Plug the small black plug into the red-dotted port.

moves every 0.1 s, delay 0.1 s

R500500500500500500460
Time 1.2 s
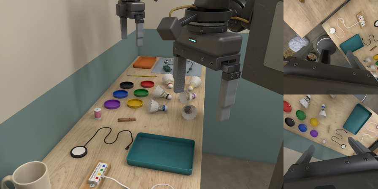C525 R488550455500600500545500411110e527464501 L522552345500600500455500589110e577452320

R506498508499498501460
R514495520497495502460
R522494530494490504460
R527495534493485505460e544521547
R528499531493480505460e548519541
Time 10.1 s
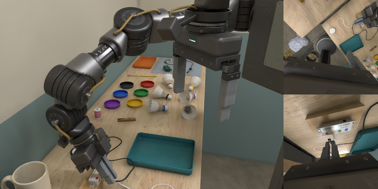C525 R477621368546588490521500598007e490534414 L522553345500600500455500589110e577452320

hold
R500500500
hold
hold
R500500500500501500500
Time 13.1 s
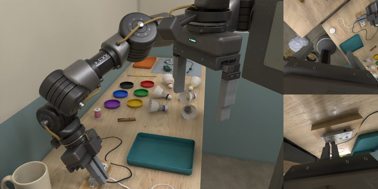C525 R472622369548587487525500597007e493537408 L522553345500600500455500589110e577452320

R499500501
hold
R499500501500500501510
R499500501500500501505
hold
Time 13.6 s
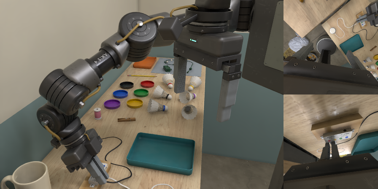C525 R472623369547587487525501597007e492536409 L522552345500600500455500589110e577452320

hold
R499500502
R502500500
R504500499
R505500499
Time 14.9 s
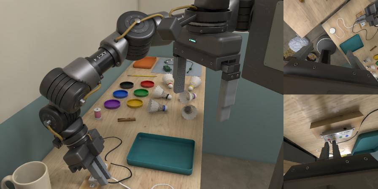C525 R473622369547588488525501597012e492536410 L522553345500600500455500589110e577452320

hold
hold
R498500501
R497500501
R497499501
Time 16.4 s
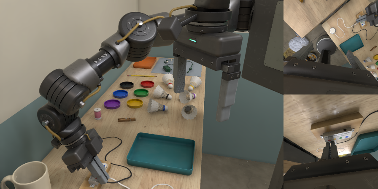C525 R472622369547587488524501597004e492536409 L522552345500600500455500589110e577452320

R500499500501501501500
R502498500
R503491500
R504485499
R502487499
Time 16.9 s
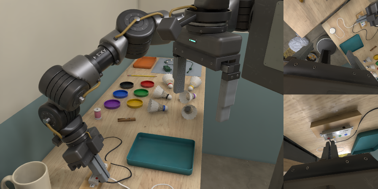C525 R473620369546588488525500597004e491535411 L522553345500600500455500589110e577452320

R501495500
hold
hold
R504478499500500500540e494481512
R508457498500500500540e490463521
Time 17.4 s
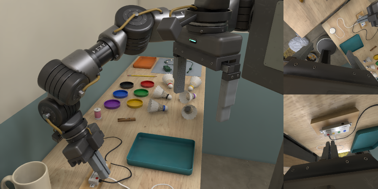C525 R473618369547588488525500597004e491532412 L522553345500600500455500589110e577452320

R509451498499500500540e492460522
R509462499500500500540e495470515
R505478499500500500535
hold
hold
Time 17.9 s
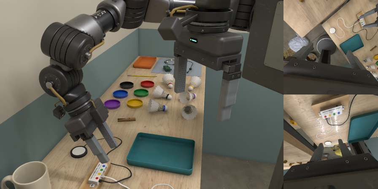C525 R477599368546588488525501597055e487517421 L522552345500600500455500589110e577452320

R500500500
hold
hold
hold
hold
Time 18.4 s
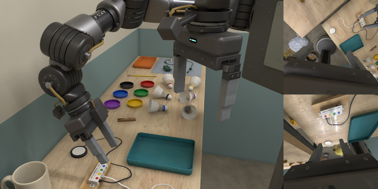C525 R477599368546588488525500597055e487517421 L522552345500600500455500589110e577452320

hold
hold
hold
hold
hold
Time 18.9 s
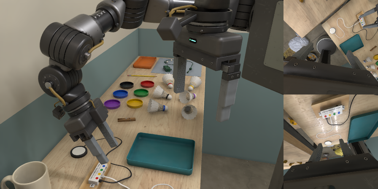C525 R477599368546588488525500597055e487517421 L522553345500600500455500589110e577452320

hold
hold
hold
hold
hold
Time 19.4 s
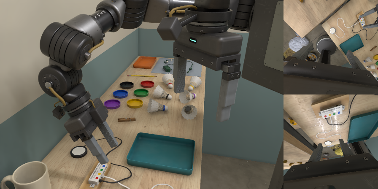C525 R477599368546588488525500597055e487517421 L522552345500600500455500589110e577452320

done
